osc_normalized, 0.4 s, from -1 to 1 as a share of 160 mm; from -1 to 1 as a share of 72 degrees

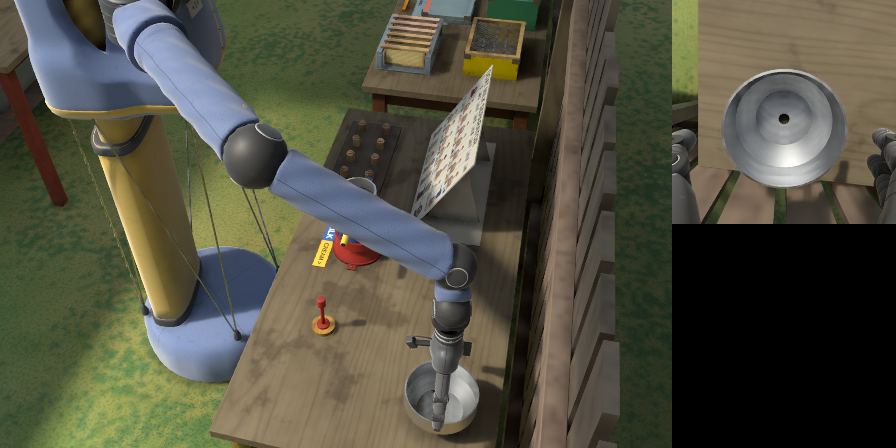R 797 -785 123, -1 1 -100, 10 99 1, 152, tips 0 -105 168, 15 104 170, -15 104 170. Base. Camera 699 -1681 1507, -9 70 -71, 100 9 -4

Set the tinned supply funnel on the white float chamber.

[0.001, -0.009, -0.005, 0.000, 0.000, 0.000, -1.00, 0.000, 0.000, 0.000, 0.000, 0.000, 0.000, 0.000, 0.000, 0.000, 0.000, 0.000, 0.000]
